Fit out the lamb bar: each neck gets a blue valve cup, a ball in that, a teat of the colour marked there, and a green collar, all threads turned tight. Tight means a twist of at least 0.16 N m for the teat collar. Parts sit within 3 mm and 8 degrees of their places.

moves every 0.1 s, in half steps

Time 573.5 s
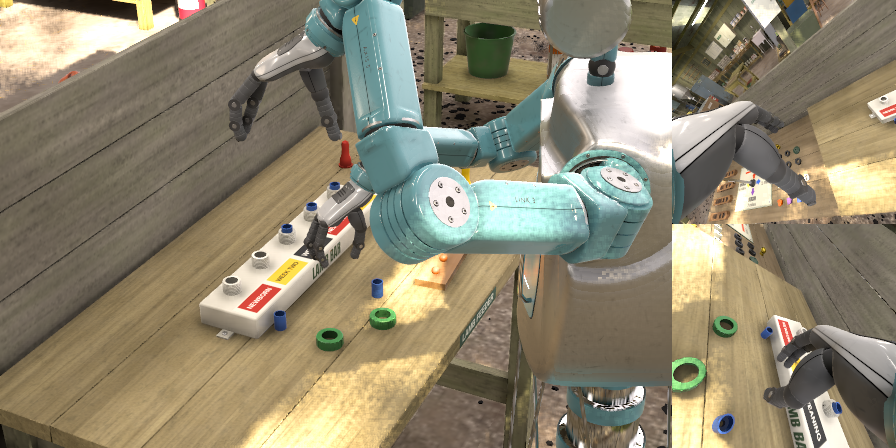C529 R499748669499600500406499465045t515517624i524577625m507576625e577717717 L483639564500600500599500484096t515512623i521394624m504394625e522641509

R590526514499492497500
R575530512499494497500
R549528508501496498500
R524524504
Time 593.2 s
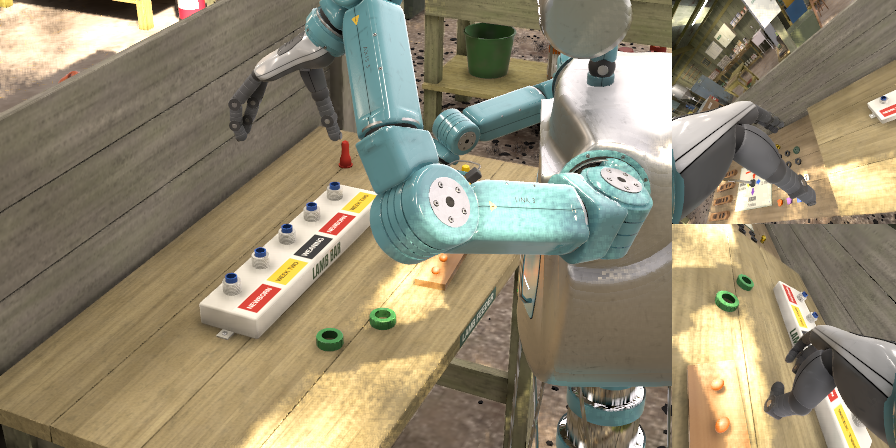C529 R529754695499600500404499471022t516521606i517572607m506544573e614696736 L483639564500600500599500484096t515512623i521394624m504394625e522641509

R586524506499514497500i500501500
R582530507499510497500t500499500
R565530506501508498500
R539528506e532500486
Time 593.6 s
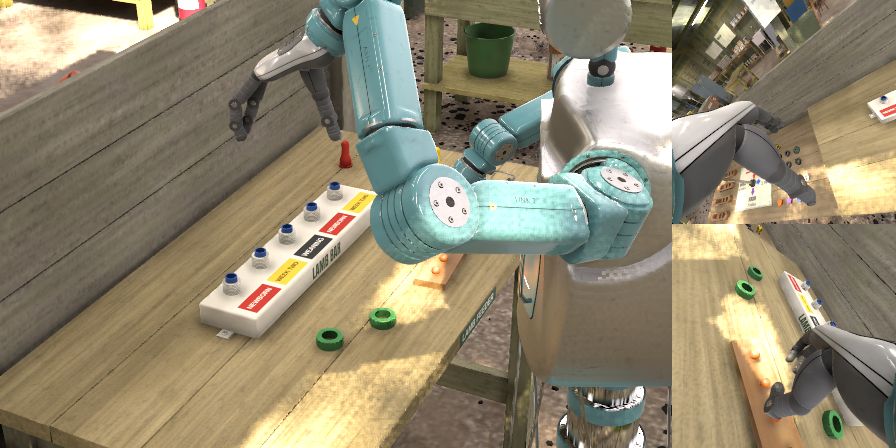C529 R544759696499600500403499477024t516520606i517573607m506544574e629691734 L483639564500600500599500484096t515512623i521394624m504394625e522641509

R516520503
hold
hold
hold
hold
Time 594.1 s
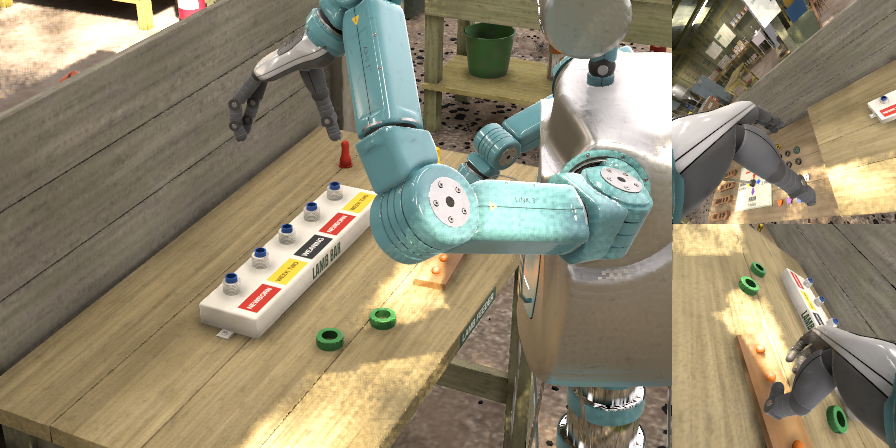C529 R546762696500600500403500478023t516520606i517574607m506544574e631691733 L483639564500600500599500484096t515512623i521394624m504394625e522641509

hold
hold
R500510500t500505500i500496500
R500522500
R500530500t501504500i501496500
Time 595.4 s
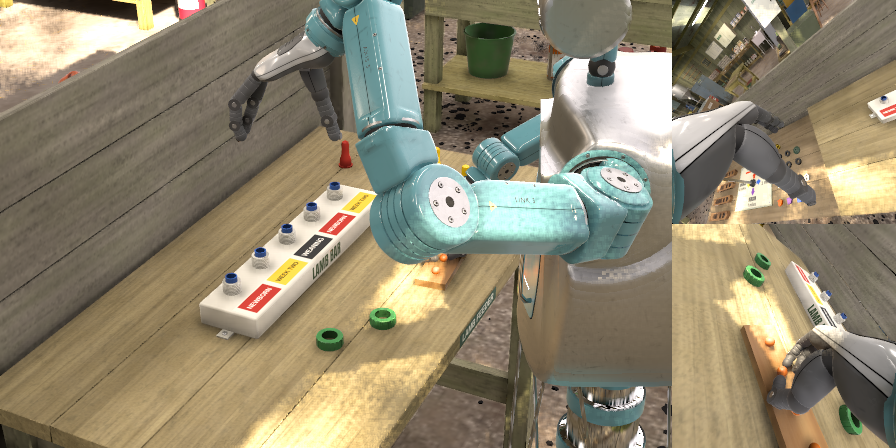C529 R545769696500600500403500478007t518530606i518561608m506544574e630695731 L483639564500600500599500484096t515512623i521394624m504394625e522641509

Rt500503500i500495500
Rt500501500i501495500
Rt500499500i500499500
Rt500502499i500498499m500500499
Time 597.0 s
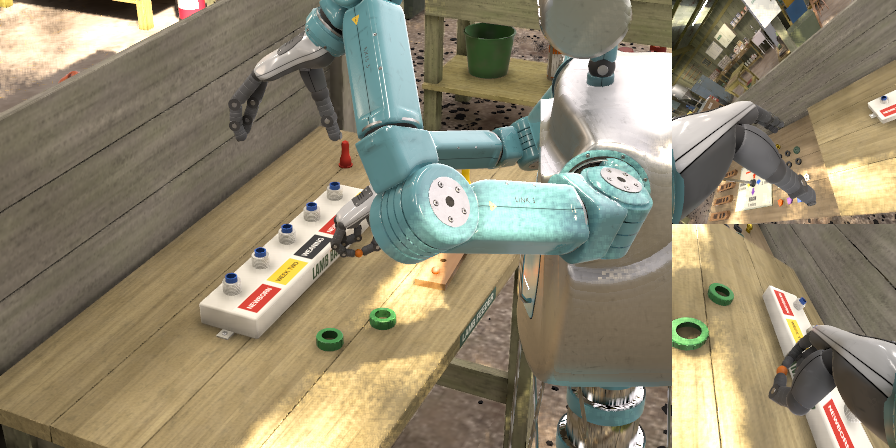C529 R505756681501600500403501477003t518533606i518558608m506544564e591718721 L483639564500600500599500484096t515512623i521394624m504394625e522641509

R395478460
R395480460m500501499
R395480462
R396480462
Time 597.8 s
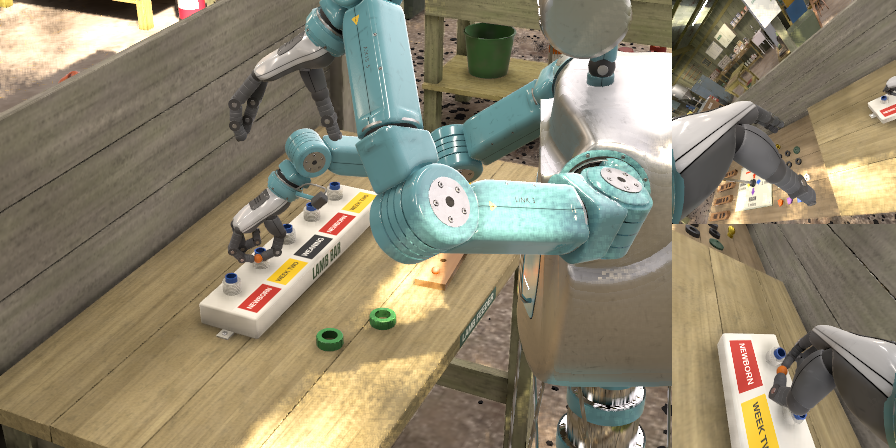C529 R457748664501600500403501477004t518533606i518558608m506545562e549712695 L483639564500600500599500484096t515512623i521394624m504394625e522641509

R417506469
R447520482
R479526493
R497520501
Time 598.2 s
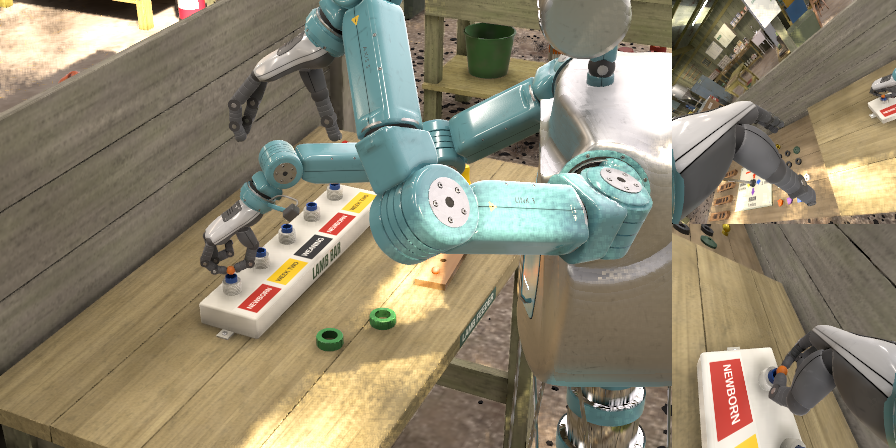C529 R448752660500600500403500477004t518533606i518558608m506545562e540706685 L483639564500600500599500484096t515512623i521394624m504394625e522641509

hold
hold
R499502502
hold
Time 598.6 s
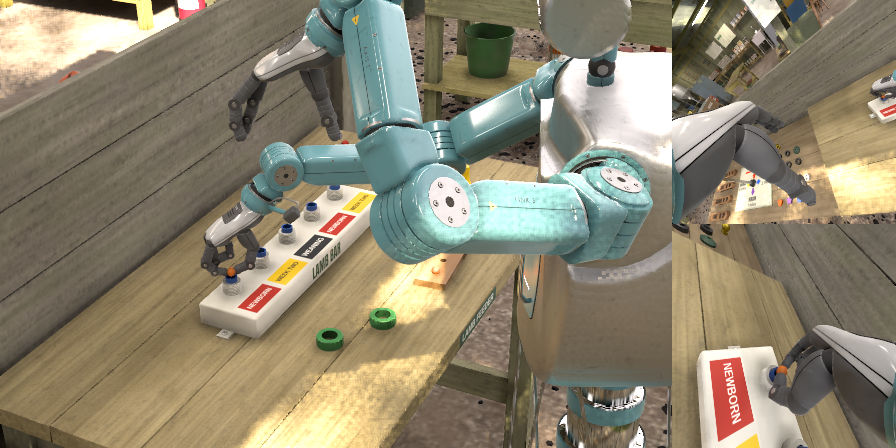C529 R448752660500600500403500477004t518533606i518558608m506545562e541706685 L483639564500600500599500484096t515512623i521394624m504394625e522641509

hold
R500504500t500503498i501495497
R500508500t500501499i500498499
Rt500499500i500501500
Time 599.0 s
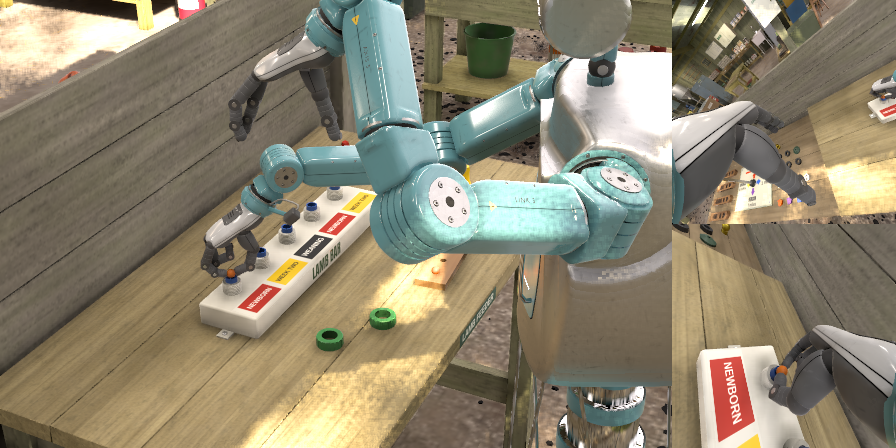C529 R448753660500600500403500477004t518533606i518559608m506545562e541706685 L483639564500600500599500484096t515512623i521394624m504394625e522641509

Rt500498500i500501500
Rt500497501i500502500
Rt500497501i500502500
R499490502t499495500i499507499m500500502
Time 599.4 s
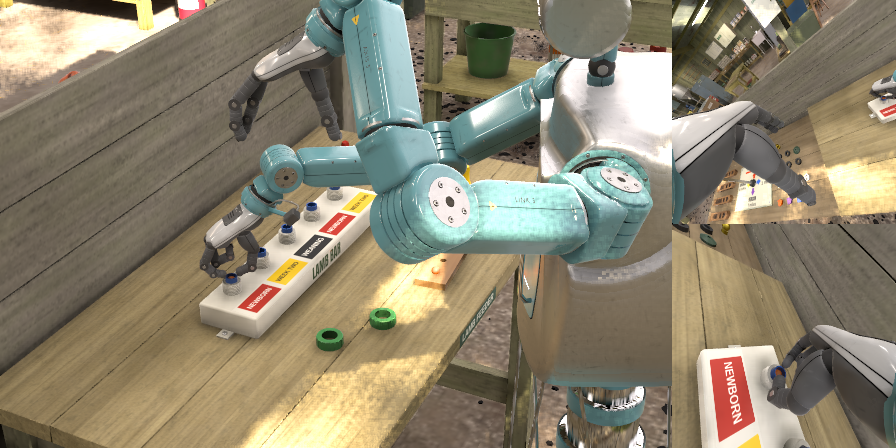C529 R448753660500600500403500477009t518529607i518562608m506545563e541706685 L483639564500600500599500484096t515512623i521394624m504394625e522641509

R506478502t499491499i499511499m500499506
R531474509500496500500t499491500i499511500m500498507
R560480517500488500500t499494500i499507500m500499507
R583492525500478500500m500500506
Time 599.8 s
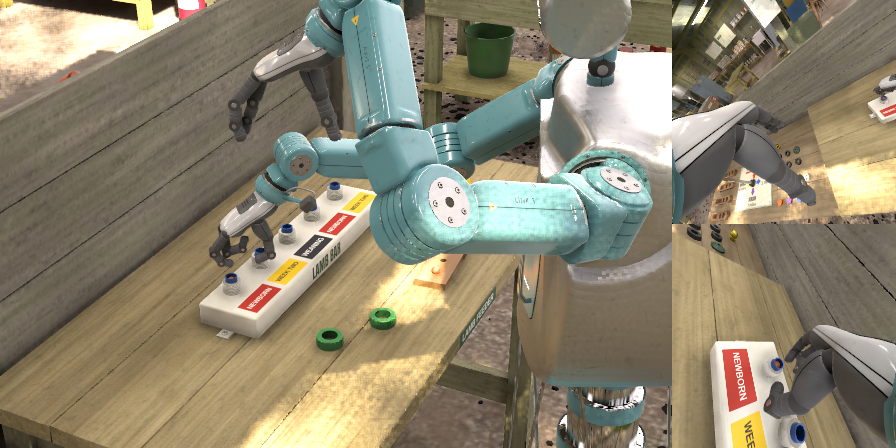C529 R456749663499600500404499472023t517520607i517573608m506543571e545710691 L483639564500600500599500484096t515512623i521394624m504394625e522641509

R596502526498470499500
R600508525499466497500
R602510526501464498500m500500501
R601512528501462498500
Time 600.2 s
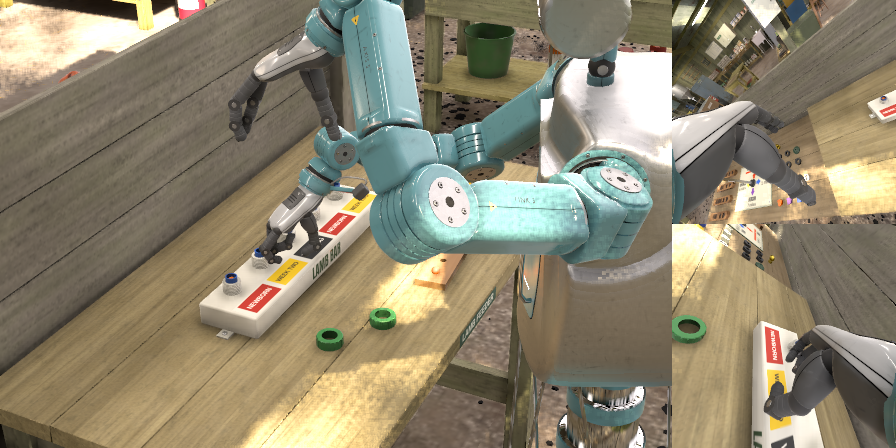C529 R478750668499600501414500449024t517520607i516574607m506543574e561716706 L483639564500600500599500484096t515512623i521394624m504394625e522641509

R601512528499462497500
R601512528498464499500
R601512528498464499500
R599512527499464497500
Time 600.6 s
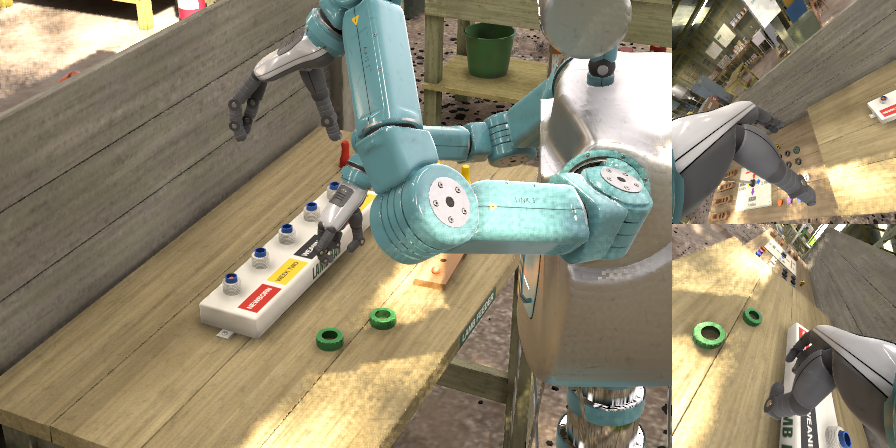C529 R497752673499600500428499430024t517520607i516574607m506543574e578715719 L483639564500600500599500484096t515512623i521394624m504394625e522641509

R599512527501464498500
R601512528501462498500
R601512528498462499500
R599512527498464499500
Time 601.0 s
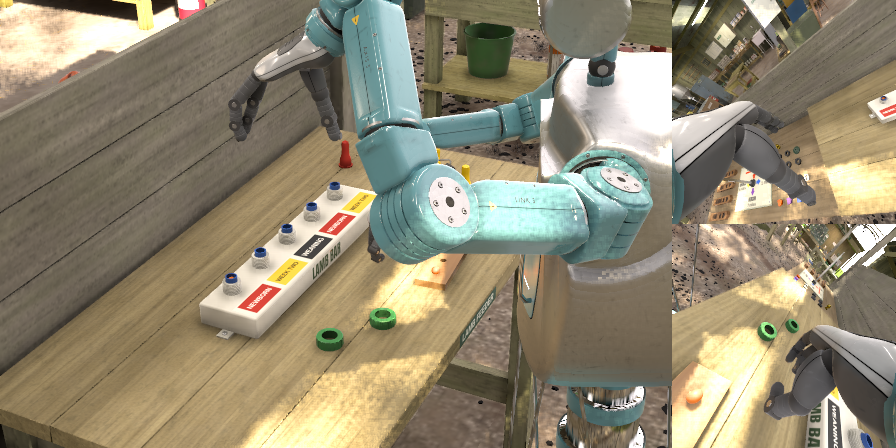C529 R521755679499600500453500412024t517520607i516574607m506543574e593709729 L483639564500600500599500484096t515512623i521394624m504394625e522641509

R597514526499466497500
R587518524501472498500
R574524521500480500500
R548526514500488500500
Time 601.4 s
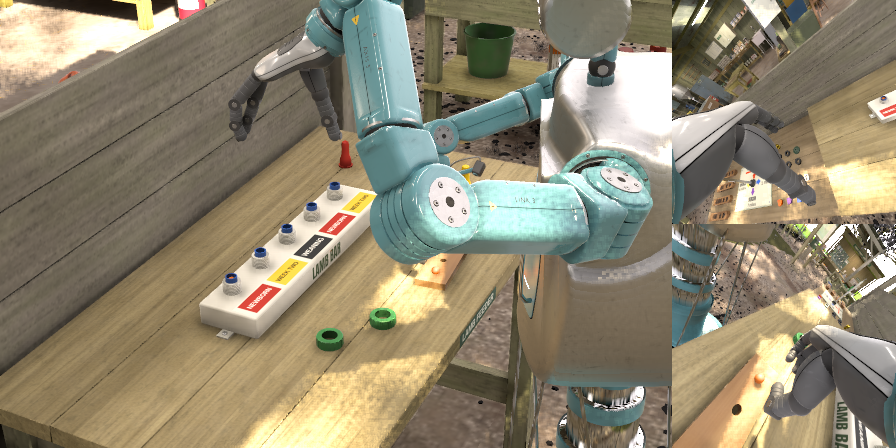C529 R539759684499600500470500405024t517520607i516574607m506543574e606698736 L483639564500600500599500484096t515512623i521394624m504394625e522641509

R525522507
R510512502
R502504501
hold
hold
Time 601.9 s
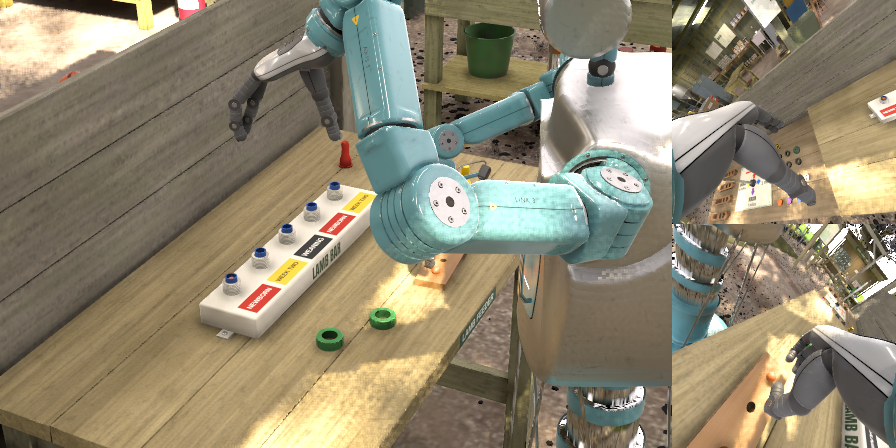C529 R541762685500600500470500404024t517520607i516574607m506543574e608697737 L483639564500600500599500484096t515512623i521394624m504394625e522641509

R500512500t500503500i500497500
R500522500t501506500i501495500
R500530500
R500532500i500495500
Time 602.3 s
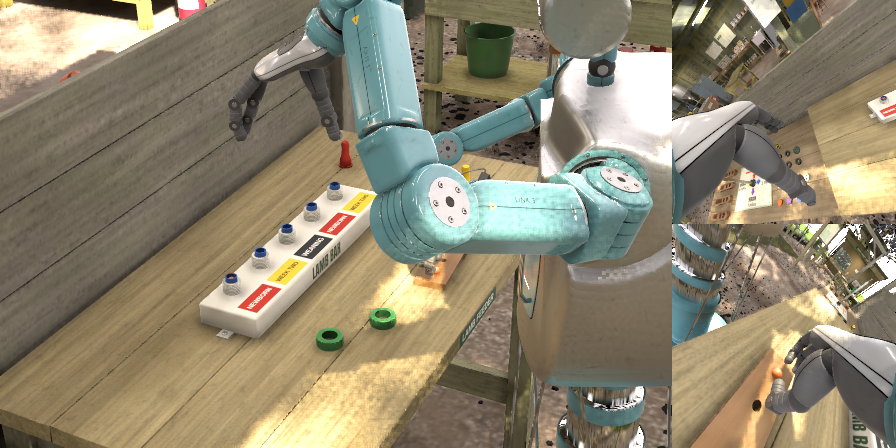C529 R541767685500600500470500404016t517525607i517569607m506543574e608699735 L483639564500600500599500484096t515512623i521394624m504394625e522641509

R500524500i500495500
R500514500i501495500
R500506500t500502499i501495500
Rt500503499i501495500
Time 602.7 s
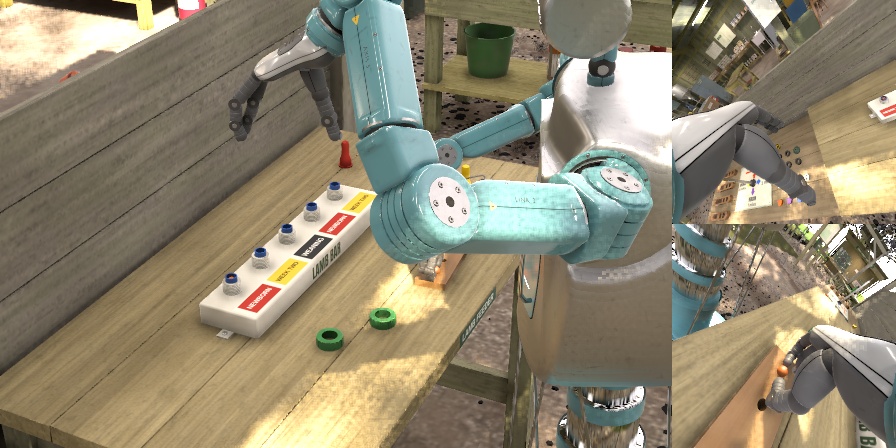C529 R541769685499600500470500404011t518527606i518563607m506543574e608701734 L483639564500600500599500484096t515512623i521394624m504394625e522641509

Rt500504500
Rt500504500i500495500
Rt500504500
Ri500495500
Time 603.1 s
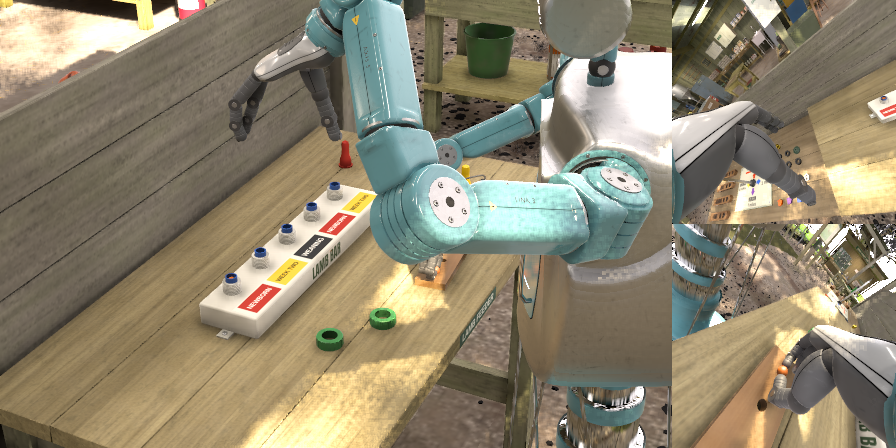C529 R541769684500600500470500404005t517531606i518560608m506543574e608701734 L483639564500600500599500484096t515512623i521394624m504394625e522641509

Rt501500500i500499500
Rt500500499i500498499
Rt501503498i501496498m500500497
R499492502t500505498i501495498
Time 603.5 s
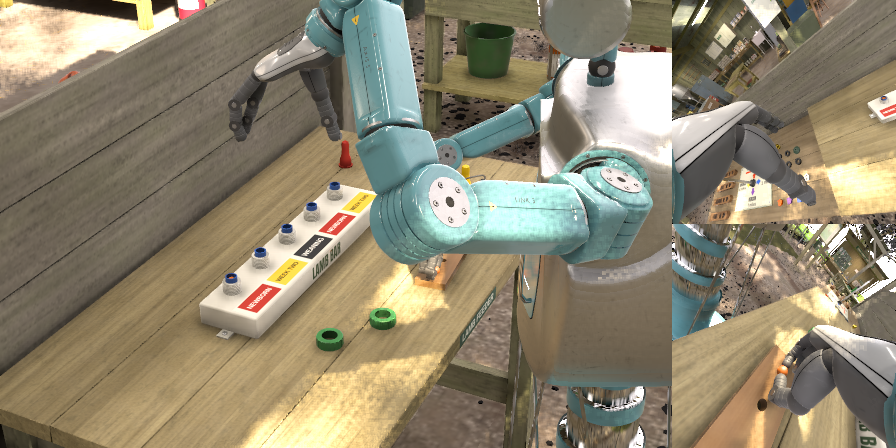C529 R541769685500600500470500404005t518532606i518559607m506543573e608701734 L483639564500600500599500484096t515512623i521394624m504394625e522641509

R494480499m500500497
R468466497500506500500t500505499i501494498m500500497
R442462497500514500500t500505498m500500497
R418466498500524500500m500500497
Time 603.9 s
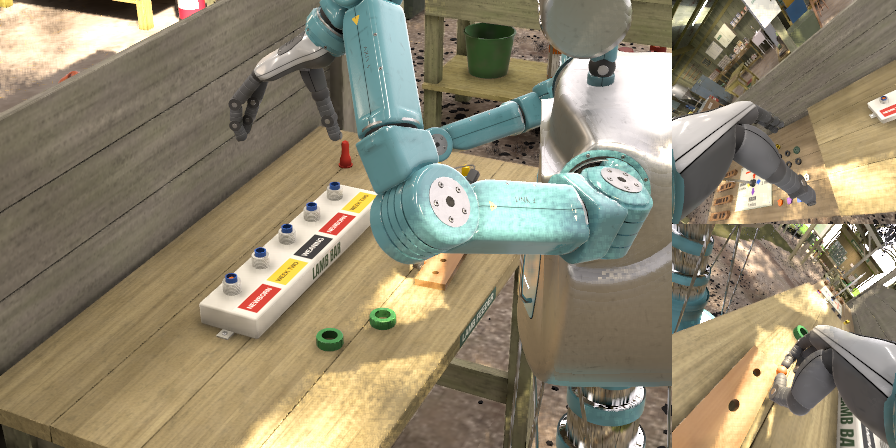C529 R532762684500600500464500407003t518533606i519558608m506543569e604702734 L483639564500600500599500484096t515512623i521394624m504394625e522641509

R406472497500530500500i501494497m500500497
R399474496500534500500
R399476496500534500500m500500497
R399478496500534500500
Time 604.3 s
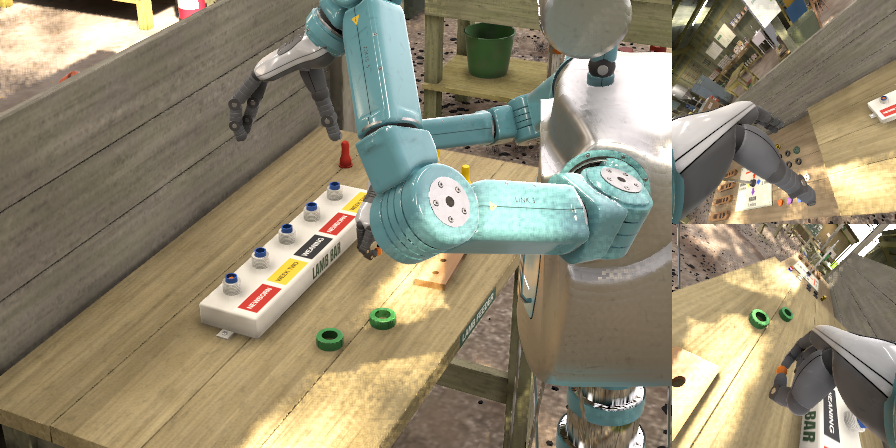C529 R511757684501600500442500418003t518533606i518558608m506543565e591709729 L483639564500600500599500484096t515512623i521394624m504394625e522641509

R399478496499534502500
R399478496499534502500m500501498
R399480496502534501500
R399478496502534501500
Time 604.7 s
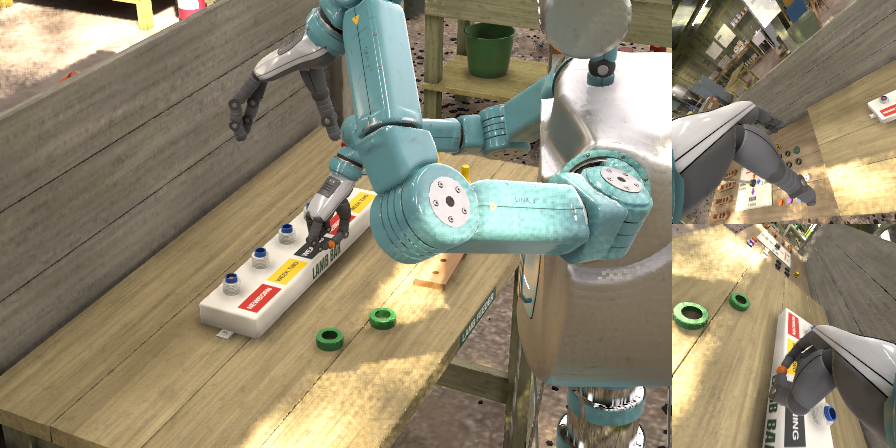C529 R492753683501600500425501433003t518533606i518558608m506544563e575712721 L483639564500600500599500484096t515512623i521394624m504394625e522641509

R399478496501534503500
R399480498501534503500
R401484497499534502500
R410496496499526502500
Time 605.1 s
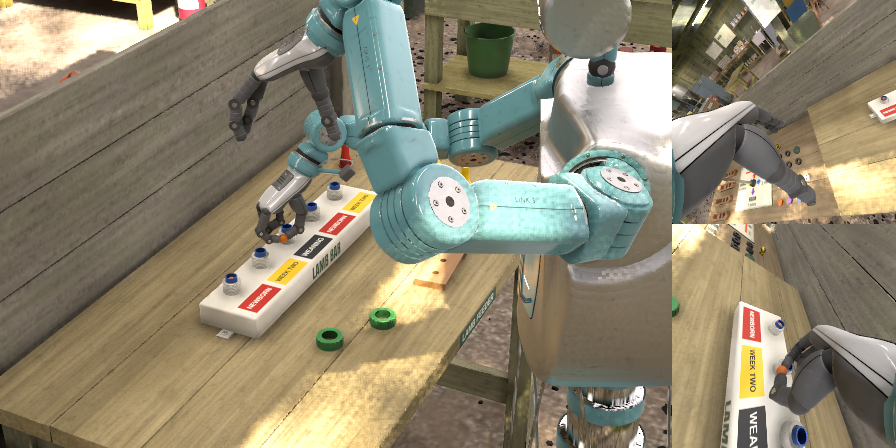C529 R470749683501600499411500454003t518533606i518558608m506544563e559711711 L483639564500600500599500484096t515512623i521394624m504394625e522641509

R425508498502516501500
R454520500502508501500
R485524500
R499518502
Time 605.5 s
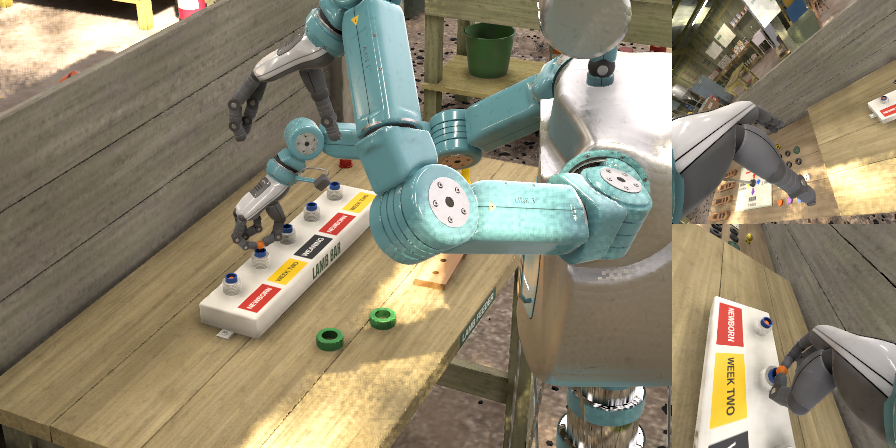C529 R459752682501600500408501461003t518533606i518558608m506544563e551708704 L483639564500600500599500484096t515512623i521394624m504394625e522641509

R502506501501500503500
R500502500
hold
Rt500503498i501495497
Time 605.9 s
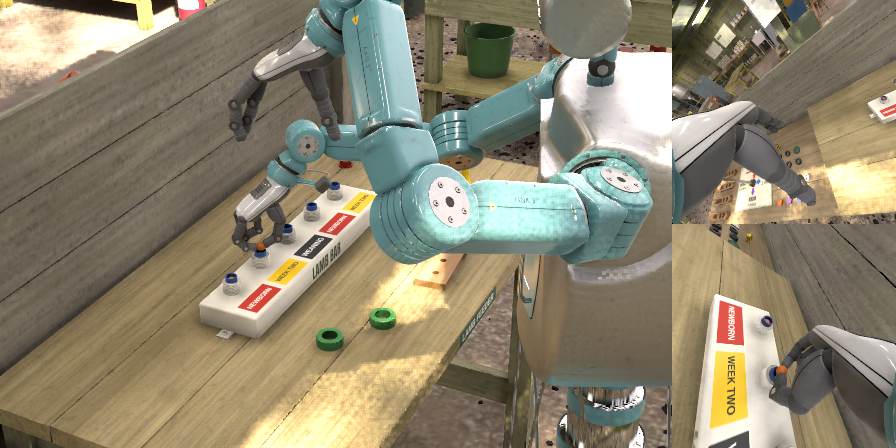C529 R459753682500600500408500461003t518533606i518558608m506544563e551709704 L483639564500600500599500484096t515512623i521394624m504394625e522641509

R499504502t500501499i500498499
R497508503t500499500i500501500
Rt500498500i500501500
R500502500t500497501i500502500
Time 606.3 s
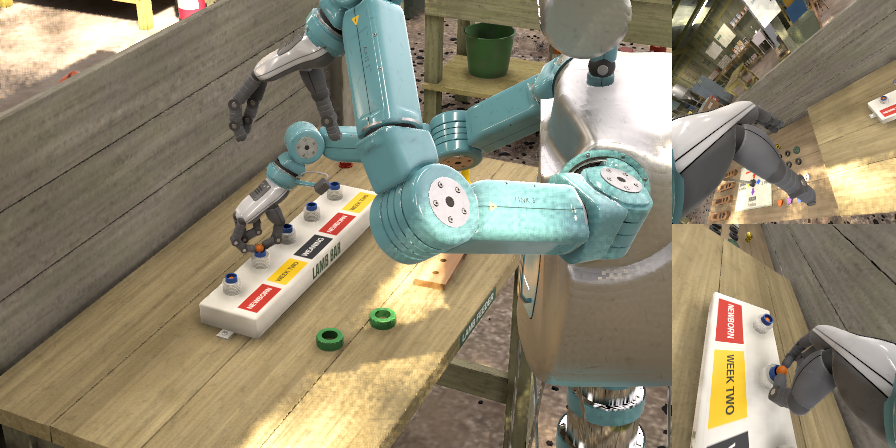C529 R459753683500600500408500461006t518532606i518560608m506544563e551709703 L483639564500600500599500484096t515512623i521394624m504394625e522641509

Rt500497500i500502500
Rt499494501i499507500m500500502
R502488501t499491500i498513499m500499506
R509476504t499490501i498515499m500498507
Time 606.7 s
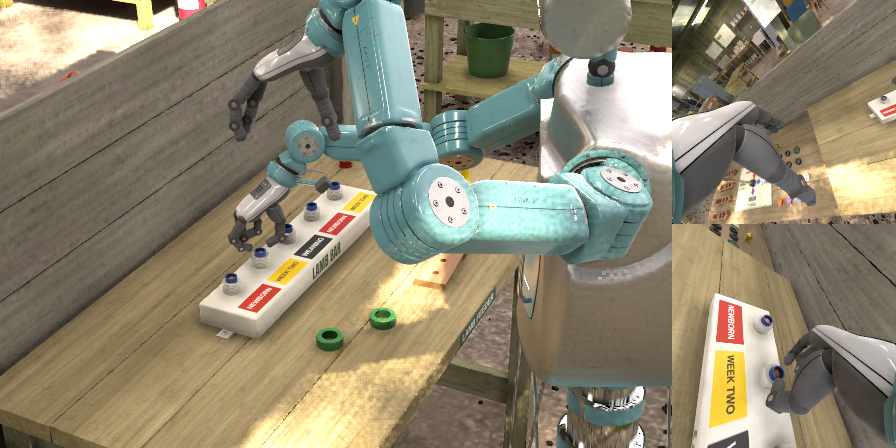C529 R459752683500600500408500461018t517524607i517570608m506544567e551709704 L483639564500600500599500484096t515512623i521394624m504394625e522641509

R537474516500502500500t499494500i499508499m500499507
R569482527500506500500t500498499i500502500m500500505
R592494533500510500500t500500499m500501504
R604506536498512499500
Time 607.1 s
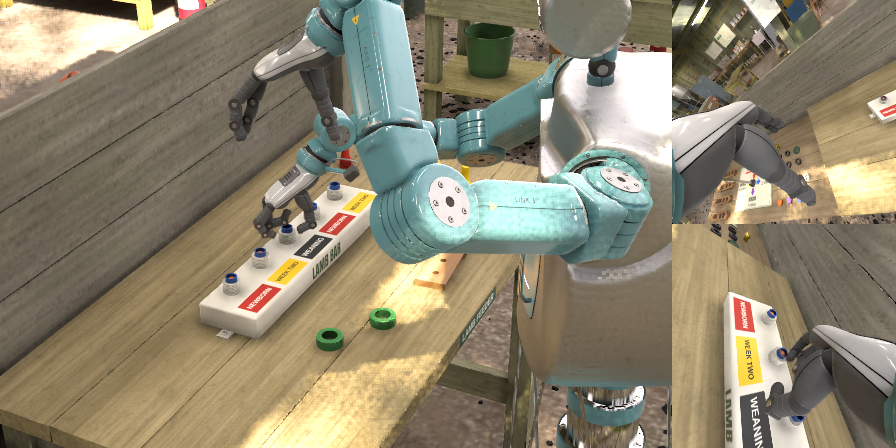C529 R475749688499600500406499466024t517520606i517575607m506543573e563712713 L483639564500600500599500484096t515512623i521394624m504394625e522641509

R608512537498512499500i500499500
R606512537501512498500
R607514535501514498500
R608514533498514499500
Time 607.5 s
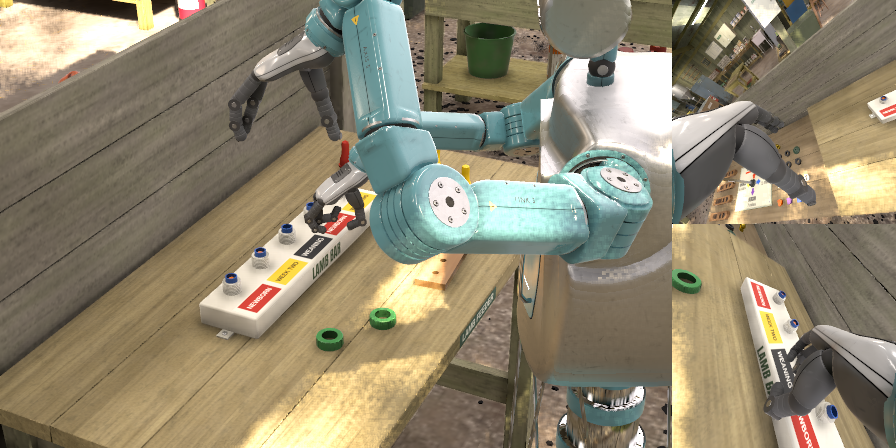C529 R495751695499600500403500475024t517520606i516574607m506544574e586713724 L483639564500600500599500484096t515512623i521394624m504394625e522641509

R609514531498512499500
R609512529501512498500
R608512527501512498500
R605514525501512498500
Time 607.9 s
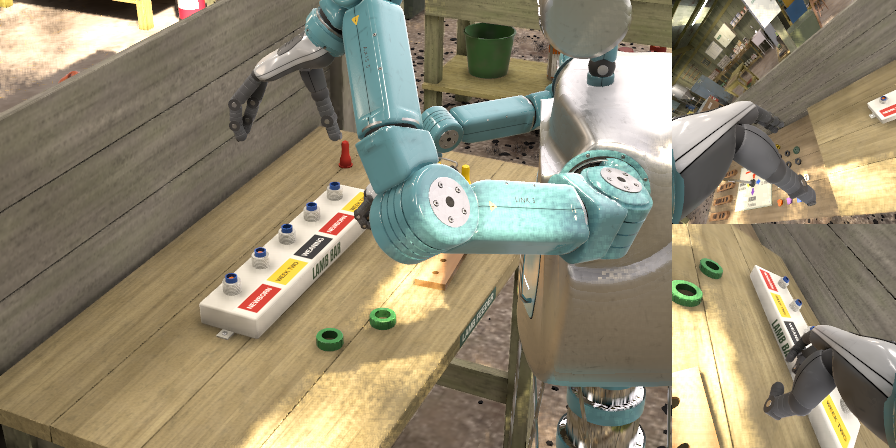C529 R521754702499600500401499485024t517520606i516574607m506544574e610703733 L483639564500600500599500484096t515512623i521394624m504394625e522641509

R598514520499512497500
R595514517498510499500e598474483
R594518518501510498500e609500458
R593524522501510498500e604496451
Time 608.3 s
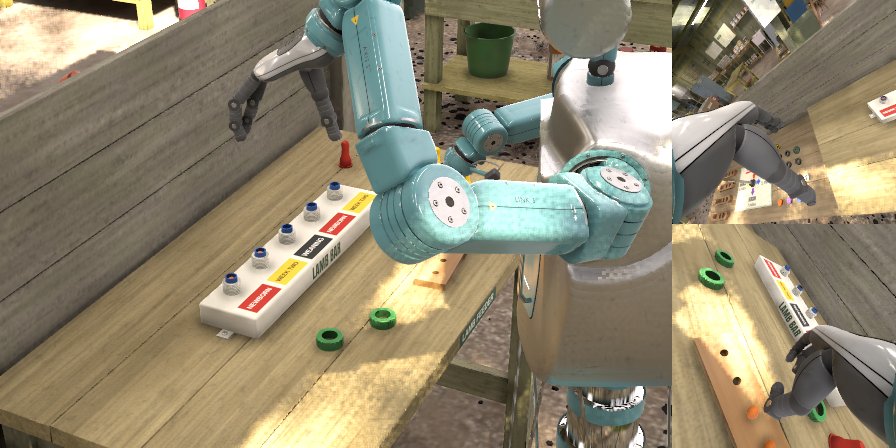C529 R539756705499600500400499492024t517520606i516574607m506544574e631696730 L483639564500600500599500484096t515512623i521394624m504394625e522641509

R575526517501506498500
R546528509501504498500
R520522504
hold
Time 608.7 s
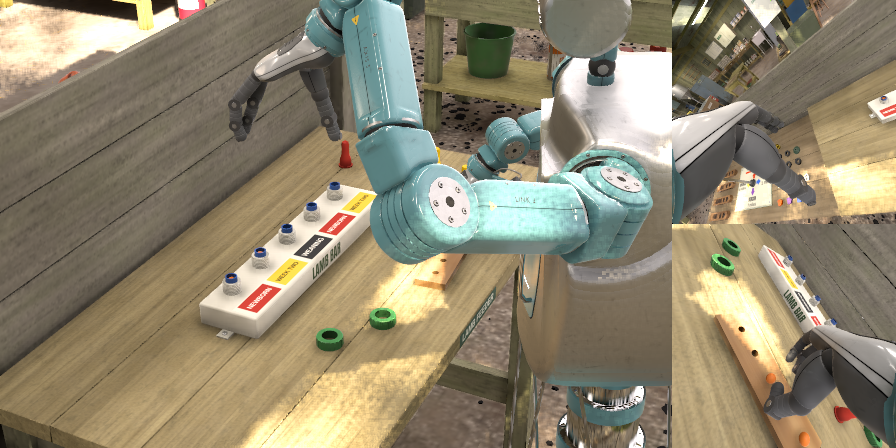C529 R550762707500600500400500495024t517520606i516574607m506544574e643695724 L483639564500600500599500484096t515512623i521394624m504394625e522641509

R502502501
hold
hold
R500510500t500504500i500495500
R500522500
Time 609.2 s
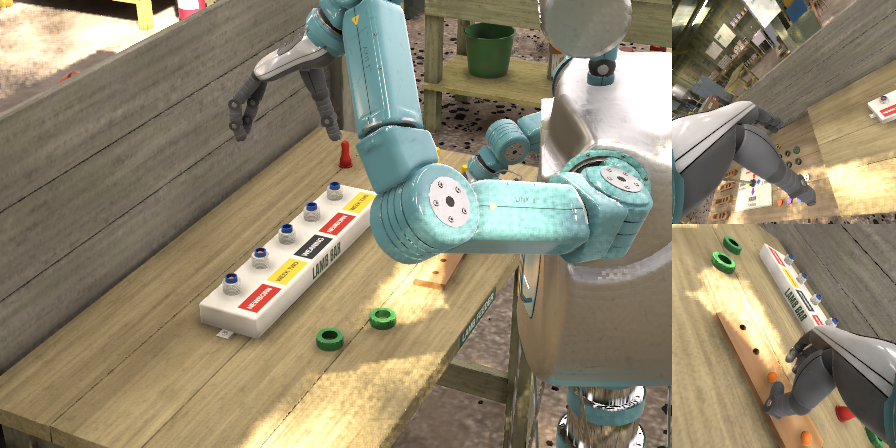C529 R550763708500600500400500495023t517520606i517573607m506544574e643695724 L483639564500600500599500484096t515512623i521394624m504394625e522641509

R502530501i500495500
R500532500t500503500i500495500
R500524500i500495500
R500514500t501502500i501495500
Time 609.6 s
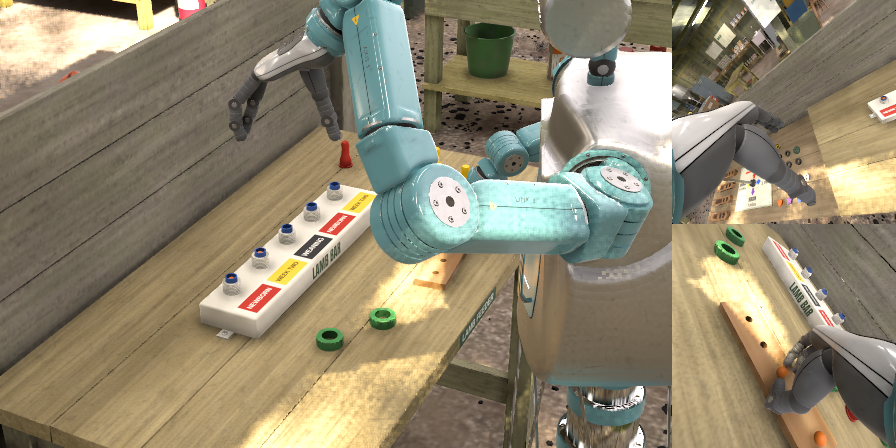C529 R550769708500600500400500495014t517525606i517565608m506544574e642698722 L483639564500600500599500484096t515512623i521394624m504394625e522641509

Rt501503500i501495500
Rt501503500i501495500
Rt500504500i500495500
Rt500504500i500495500
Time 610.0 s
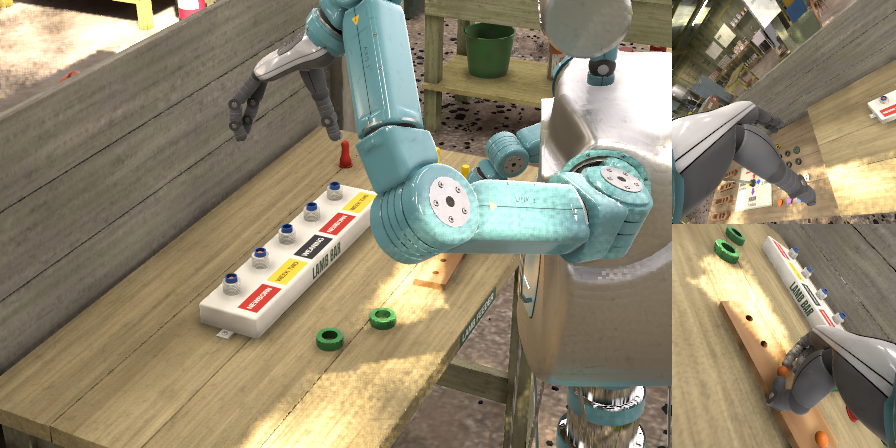C529 R550769708500600500400500495009t517528607i518561608m506544574e642698722 L483639564500600500599500484096t515512623i521394624m504394625e522641509

Rt500504500i500495500
Rt500504500i500501500
Rt500501500i500499500
Rt500501499i500497499
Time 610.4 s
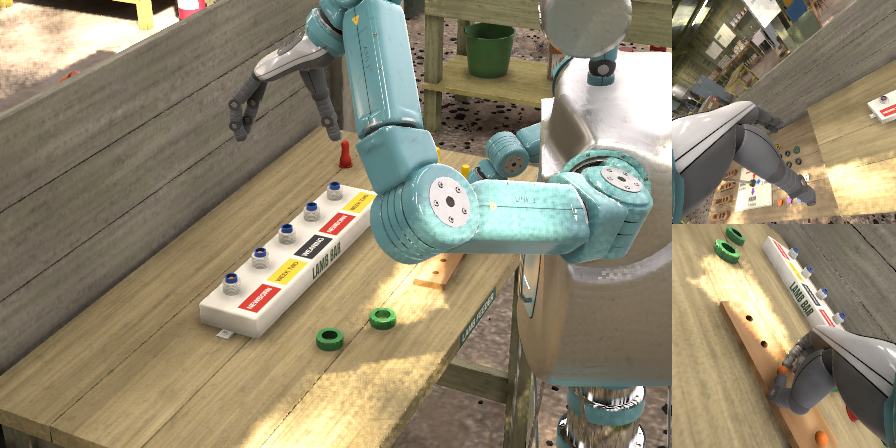C529 R550769708500600500400500495005t517532607i518560608m506544574e642698722 L483639564500600500599500484096t515512623i521394624m504394625e522641509

R500500500t501502498i501494498m500500497
R498490499t501504497i501494497
R489476500m500500497
R461464499500502500500t500505498i501494497m500500497
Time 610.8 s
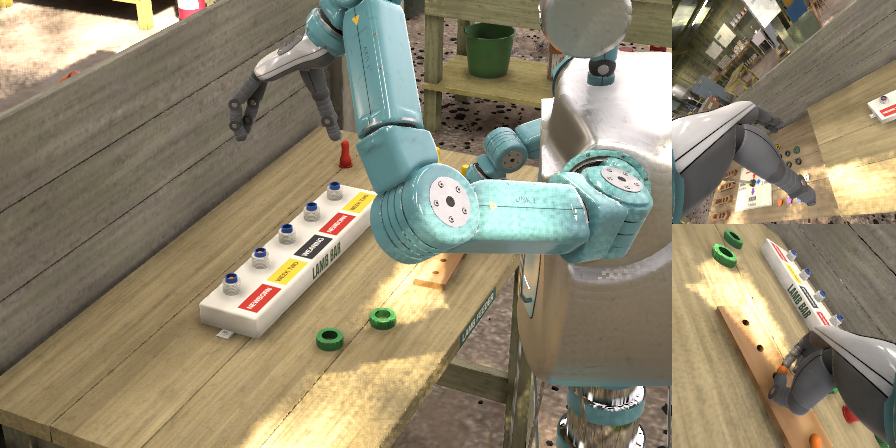C529 R549766708500600500400500496003t518533606i518558607m506544571e641698723 L483639564500600500599500484096t515512623i521394624m504394625e522641509

R429460498500504500500m500500497
R406464497500506500500m500500497
R395470496500506500500m500500497
R391474495500506500500
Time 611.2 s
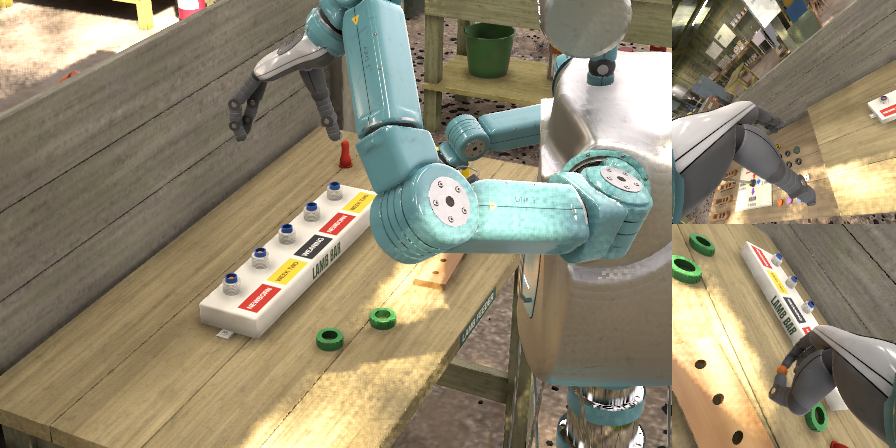C529 R528759707501600500400501500003t518533606i518558608m507544567e624704728 L483639564500600500599500484096t515512623i521394624m504394625e522641509

R390474497499508502500m500500497
R389474496499508502500
R387474495499508502500
R387472495501508503500m500501498
